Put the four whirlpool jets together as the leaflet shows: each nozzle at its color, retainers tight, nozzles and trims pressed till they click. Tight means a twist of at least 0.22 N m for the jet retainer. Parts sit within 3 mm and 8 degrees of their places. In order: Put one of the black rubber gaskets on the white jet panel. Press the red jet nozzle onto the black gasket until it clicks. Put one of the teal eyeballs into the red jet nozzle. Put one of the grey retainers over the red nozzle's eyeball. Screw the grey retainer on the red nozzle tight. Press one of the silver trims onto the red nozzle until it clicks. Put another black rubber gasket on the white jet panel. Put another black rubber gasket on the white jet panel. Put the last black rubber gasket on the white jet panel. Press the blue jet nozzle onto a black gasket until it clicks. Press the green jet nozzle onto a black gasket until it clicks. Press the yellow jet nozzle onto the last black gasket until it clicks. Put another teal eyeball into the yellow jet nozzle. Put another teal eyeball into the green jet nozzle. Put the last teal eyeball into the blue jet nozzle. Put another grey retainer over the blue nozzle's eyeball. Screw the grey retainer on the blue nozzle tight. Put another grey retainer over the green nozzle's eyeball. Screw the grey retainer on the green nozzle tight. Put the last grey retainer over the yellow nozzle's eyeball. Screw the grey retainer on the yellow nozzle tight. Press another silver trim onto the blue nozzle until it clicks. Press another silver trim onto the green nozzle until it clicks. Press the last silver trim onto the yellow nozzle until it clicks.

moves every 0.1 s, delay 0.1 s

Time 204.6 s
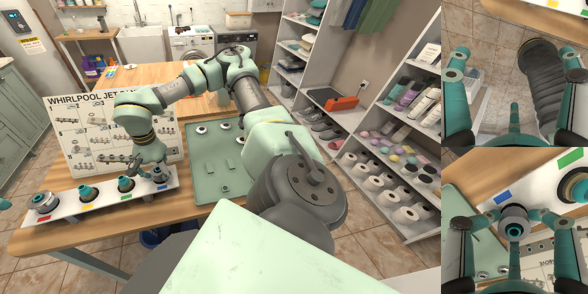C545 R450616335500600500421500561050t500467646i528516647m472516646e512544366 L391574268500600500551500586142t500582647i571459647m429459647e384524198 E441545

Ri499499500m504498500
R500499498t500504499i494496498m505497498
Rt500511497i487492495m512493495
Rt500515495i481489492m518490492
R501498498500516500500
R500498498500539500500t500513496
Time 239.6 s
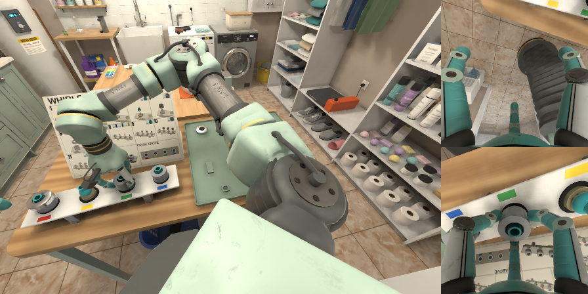C545 R424616327500600500414500551045t500469647i527516646m474515647e485538357 L391574268500600500551500586142t500582647i571459647m429459647e384523198 E441545

R500498499500545500500i483490493
R500498499500562500500m516489493
R500498499500570501500
R500498500500573500500
R500498500500574501500e500516502
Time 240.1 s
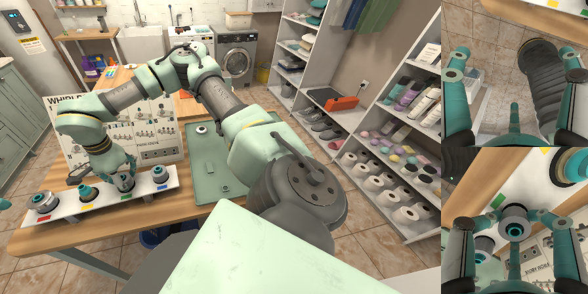C545 R424616327500600500457500590045t500470646i527515646m475515646e485540358 L391574268500600500551500586142t500582647i571459647m429459647e384523198 E441545

R500499500500574500500
R500499500500574500500
R500498500500574500500
R500498500501574500500
R500498500501574500500
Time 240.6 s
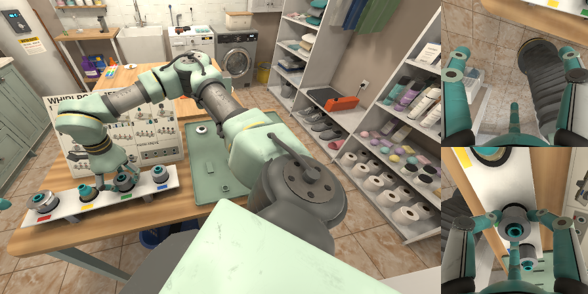C545 R424616327500600500555500583045t500470646i526515646m474515646e486546359 L391574268500600500551500586142t500582647i571459647m429459647e384523199 E441545

R500499500501575500500
R500499500500575501500
R501499500500574501500
R501498500500574501500
R501498500500574500500
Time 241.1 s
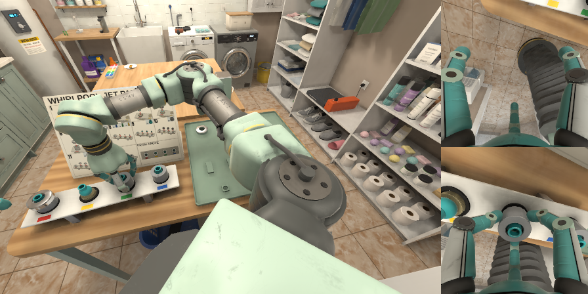C545 R424616327500600500600500494045t500470646i526516646m474515646e486552359 L391574268500600500551500586142t500582647i571459647m429459647e384523199 E441545

R501499500500574500500
R501499500500574500500
R501499500500574500500m517488492e499522498
R501499500500574500500
R501498500500574500500
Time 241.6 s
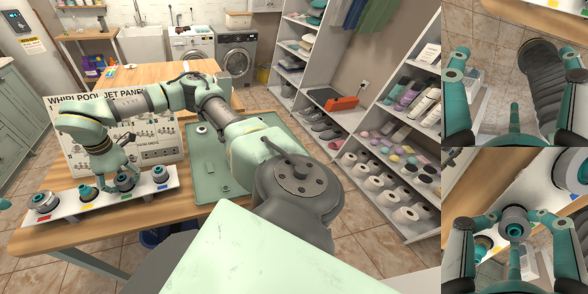C545 R424617327500600500537500407045t500470646i526516646m474515646e487561359 L391574268500600500551500586142t500582647i571459647m429459647e384523199 E441545

R501498500500574500500
R501499500500575500500
R501499500500575500500t500511496i487492495m513491494
R501499499500574500500t500504499i495497499m504497499
R501498499500570500500t500499500i500501500m499500500
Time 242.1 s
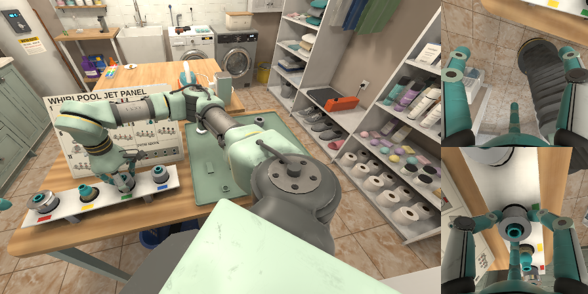C545 R424617327500600500447500415045t500470646i527516646m475516646e487567358 L391574268500600500551500586142t500582647i571459647m429459647e384524199 E441545

R501498499500551500500t500498500i501501500m498501500
R501499499t500497500i502502500m497501500
Rt500496500i503502500m496502500
Rt500496500i504502500m495502500
R501499499500501500500t500497500i502501500
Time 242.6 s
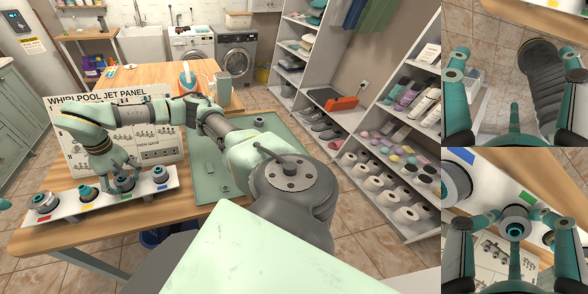C545 R424617327500600500406500465052t500466647i530518647m471517647e486572357 L391574268500600500551500586142t500582647i571459647m429459647e384524198 E441545

Ri501500500
hold
R501498499500488500500
R501498499500467500500
R500498499500448500500
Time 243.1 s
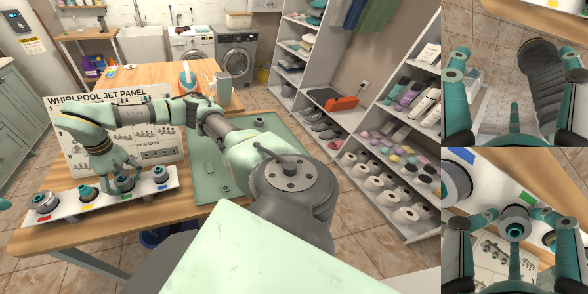C545 R424617327500600500408500460058t500463647i532518647m468519647e486572357 L391574268500600500551500586142t500582647i571459647m429459647e384524198 E441545

R501499499500437500500
R501499499500432500500
R501498499500431500500
R500498499500431500500
R500498499500431500500
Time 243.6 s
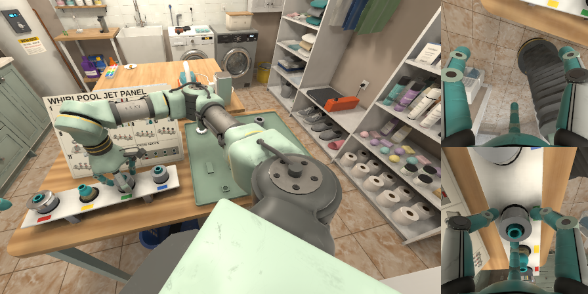C545 R424617327500600500473500404058t500463647i532518647m468519647e487565358 L391574268500600500551500586142t500582647i571459647m429459647e384524198 E441545

R501499499500430500500
R501499499500430500500
R501499499500430500500
R501498499500431501500
R501498499500431501500
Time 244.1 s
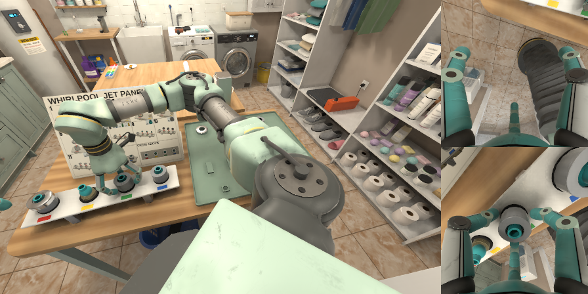C545 R424617327500600500565500424058t500463647i532518647m468519647e487558359 L391574268500600500551500586142t500582647i571459647m429459647e384524198 E441545

R501498499500431500500
R501499499500430500500e496489498
R501498499500430500500
R501499499500430500500
R501498499500430500500
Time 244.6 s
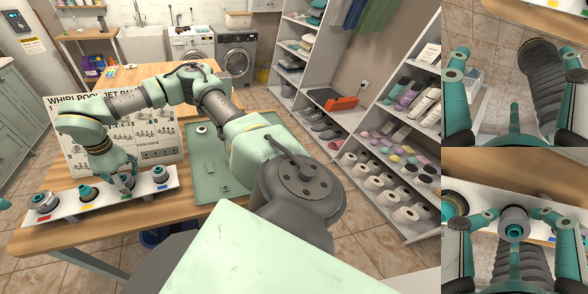C545 R424617327500600500599500511058t500463647i532518647m468519647e486552359 L391574268500600500551500586142t500582647i571459647m429459647e384523198 E441545

R501499499500431500500
R501498499500431500500
R500498499500430500500
R500498499500430500500
R501499499500430500500
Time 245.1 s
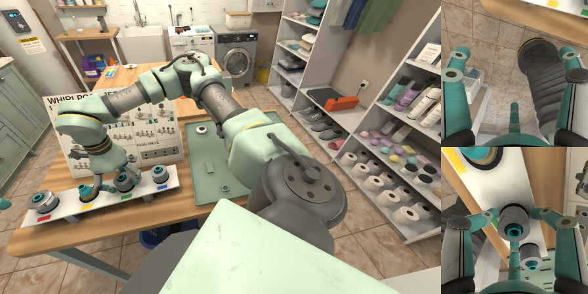C545 R424617327500600500546500589058t500463647i532518647m468519647e486546359 L391574268500600500551500586142t500582647i571459647m429459647e384523198 E441545

R501499499500431500500
R501499499500430500500
R501498499500430500500
R501498499500430500500t500505500i496497500m505497500
R501498499500431500500
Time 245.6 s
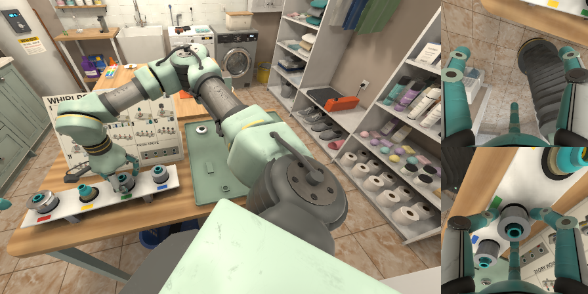C545 R424617327500600500452500588058t500463647i532518647m468519647e485541358 L391574268500600500551500586142t500582647i571459647m429459647e384523198 E441545

R501499499500442500500t500505500i495497500
R500499499500463500500t500505500i495498500m505497500
R501499499500482500500t500501500i495498500
Rt500501500i499499500m501499500
Rt500507498i493495497m507496497
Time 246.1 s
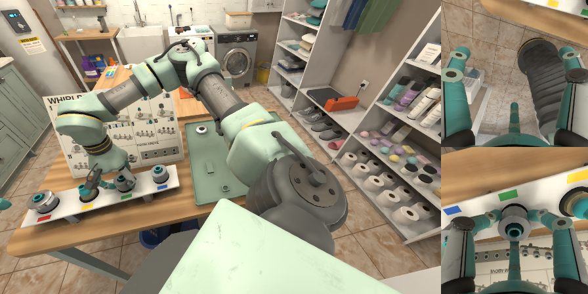C545 R424616327500600500410500544047t500468647i527516647m473515647e485538357 L391574268500600500551500586142t500582647i571459647m429459647e384523199 E441545

Rt500513496i486491494m514492494
R501499500500504500500t500516494i481488491m519490491
R501499500500522500500m518490492
R501498499500543500500i482489492
R501498499500559500500m516489493
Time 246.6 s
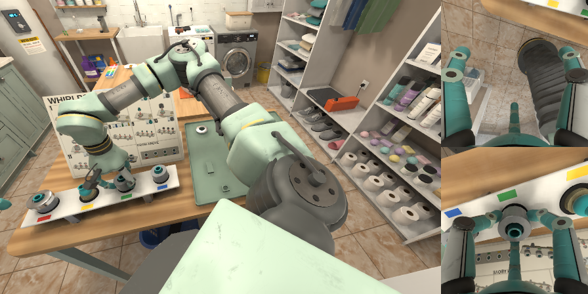C545 R424617327500600500416500554044t500470646i527515646m475515646e485538357 L391574268500600500551500586142t500582647i571459647m429459647e384523199 E441545

R500498499500566500500
R500498499500568500500
R500498499501569500500
R500498499501570500500
R500498499501570500500
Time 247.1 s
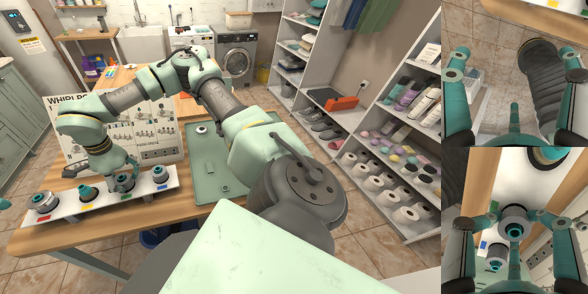C545 R424617327500600500492500600044t500469646i526515646m475515646e485542358 L391574268500600500551500586142t500582647i571459647m429459647e384523198 E441545

R500499500500570501500
R500498500500570501500
R501498500500570501500
R500498500500570500500
R500499500500570500500e498518500
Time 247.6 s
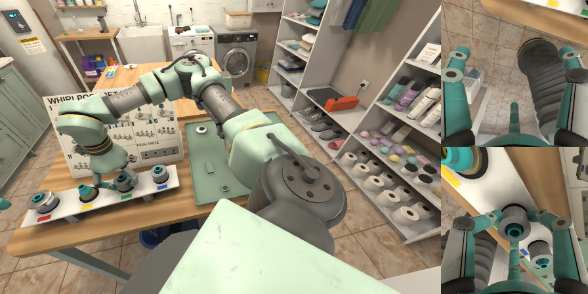C545 R424617327500600500578500562044t500469646i526515646m474515646e486547359 L391574268500600500551500586142t500582647i571459647m429459647e384523199 E441545

R500498500500570500500
R500499500501570500500
R500498500501570500500
R500498500500570500500
R501499500500570500500
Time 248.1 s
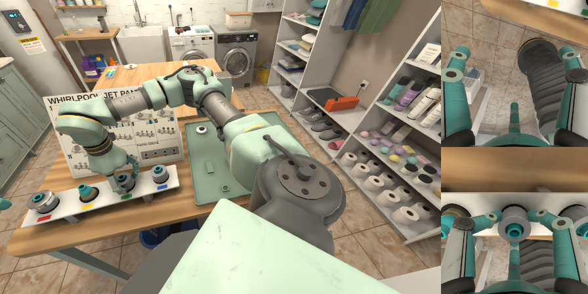C545 R424617327500600500595500470044t500470646i526516646m474515646e486553359 L391574268500600500551500586142t500582647i571459647m429459647e384523199 E441545

R501499500500570500500
R501499500501570500500
R501498500501570500500
R501498500500569500500
R501499500500569500500
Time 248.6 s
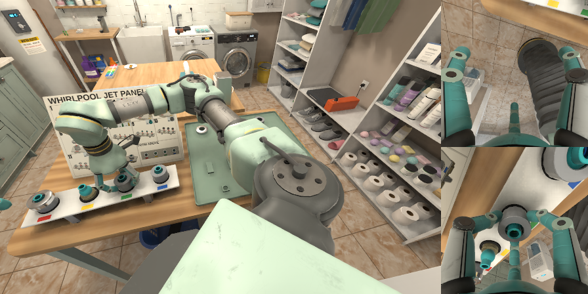C545 R424617327500600500528500404044t500470646i526516646m474515646e487560359 L391574268500600500551500586142t500582647i571459647m429459647e384523199 E441545

R501499500500570500500
R501498500500570500500
R501498499500570500500t500511497i487491495m513492495
R501498499500570500500t500504499i495497499m505497499
R501499499500566500500t500499500i500501500m499500500
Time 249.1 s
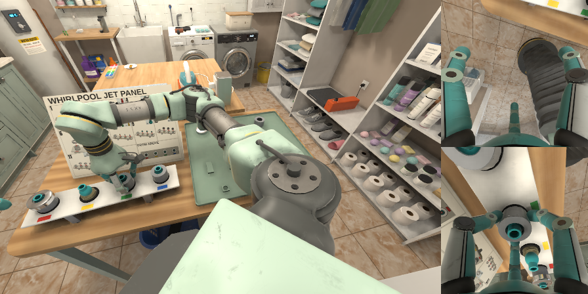C545 R424617327500600500436500423045t500470646i527515647m475516646e487567358 L391574268500600500551500586142t500582647i571459647m429459647e384523199 E441545

R501499499500548500500t500498500i501501500m498501500
Rt500497500i502502500m497501500
R501499499501511500500t500496500i503502500m496501500
Rt500496500i503502500m495502500
Rt500497500
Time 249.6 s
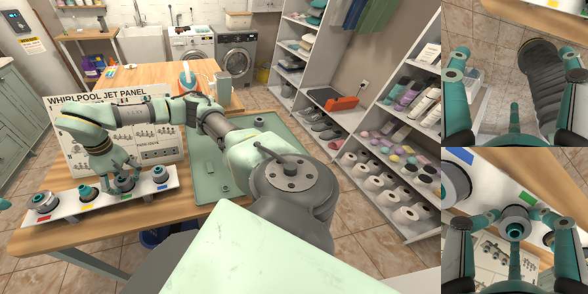C545 R424617327500600500406500465053t500465647i530518647m471518647e486571357 L391574268500600500551500586142t500582647i571459647m429459647e384523198 E441545

Rm498501500
hold
R501498499500488500500e498501499
R500498499500467500500
R500498499500447500500
R501498499500436500500
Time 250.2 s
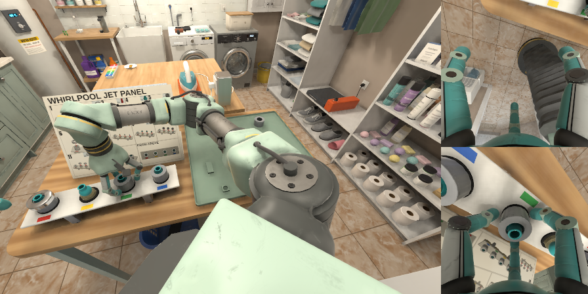C545 R424617327500600500411500454058t500463647i532519647m468519647e486571357 L391574268500600500551500586142t500582647i571459647m429459647e384523198 E441545

R501499499500432500500
R501499499500431500500
R501499499500430500500
R501498499500430500500
R501498499500430500500
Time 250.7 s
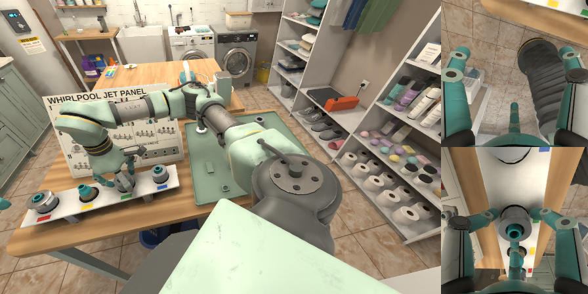C545 R424617327500600500493500400058t500463647i532519647m468519647e487562359 L391574268500600500551500586142t500582647i571459647m429459647e384523198 E441545

R501498499500430500500
R501499499500430500500
R501499499500430500500
R500498499500431500500
R500498499500431500500
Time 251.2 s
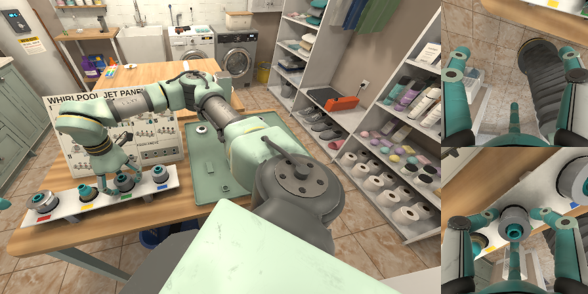C545 R424617327500600500573500432058t500463647i532519647m468519647e487556359 L391574268500600500551500586142t500582647i571459647m429459647e384523198 E441545

R501498499500430500500
R501499499500430500500
R501499499500430500500
R501499499500430500500
R501498499500430501500
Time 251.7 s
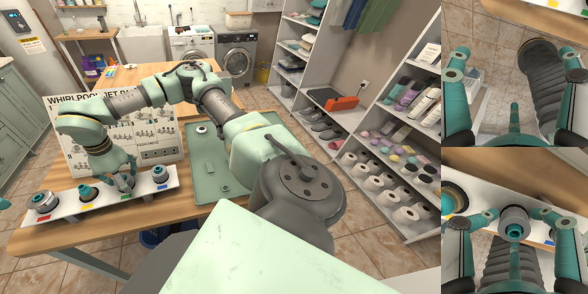C545 R424617327500600500597500522058t500463647i532519647m468519647e486550359 L391574268500600500551500586142t500582647i571459647m429459647e384523198 E441545

R501498499500430501500
R501498499500430500500
R501499499500430500500
R500499499500430500500
R500499499500430500500
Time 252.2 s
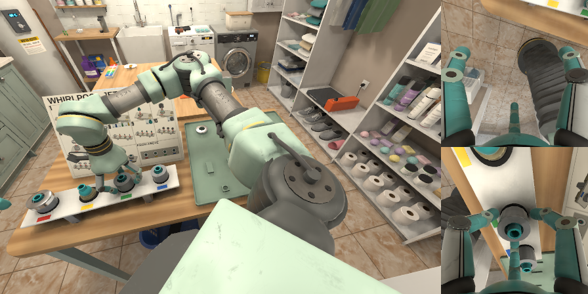C545 R424617327500600500535500594058t500463647i532519647m468519647e486544358 L391574268500600500551500586142t500582647i571459647m429459647e384523198 E441545

R500498499501430500500
R501498499500430500500
R501498499500430500500t500505500i495497500m504497500
R501499499500430500500
R501499500500442500500t500505500i495497500m504497500
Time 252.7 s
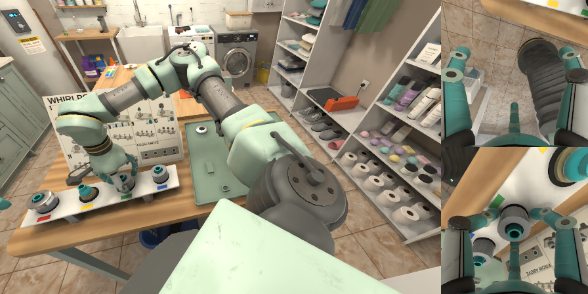C545 R424617327500600500442500581056t500464647i531518647m469518647e485540357 L391574268500600500551500586142t500582647i571459647m429459647e384523198 E441545

R501498499500463500500t500505500i495497500m504497500
Rt500499500i499499500m504498500
Rt500499500m505498500
Rt500507498i492495497m506497498
R501499499t500513496i485491494m512493495
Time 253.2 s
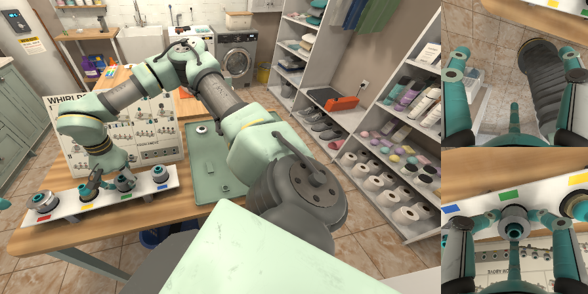C545 R424617327500600500409500542048t500467647i527517648m473515647e485537357 L391574268500600500551500586142t500582647i571459647m429459647e384523199 E441545

R501499499500503500500t500517494i480487490m518490491
R501499499500521500500i480487491
R501498499500541500500
R501498499500557500500t500515495i481489492
R501498499501565500500
